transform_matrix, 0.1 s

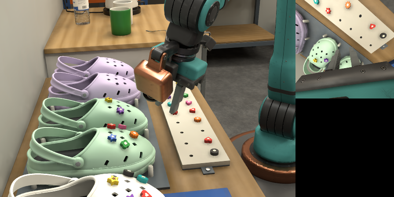R 386 519 101, 24 -12 -96, -89 37 -26, 27. Camera 264 1239 446, 20 -89 -41, -98 -21 -3
matrix: -0.391 -0.889 0.237 0.386 -0.920 0.373 -0.120 0.519 0.018 -0.265 -0.964 0.101; gripper: 0.027

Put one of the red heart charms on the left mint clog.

matrix: -0.074 -0.995 0.063 0.318 -0.997 0.072 -0.026 0.513 0.022 -0.064 -0.998 0.072
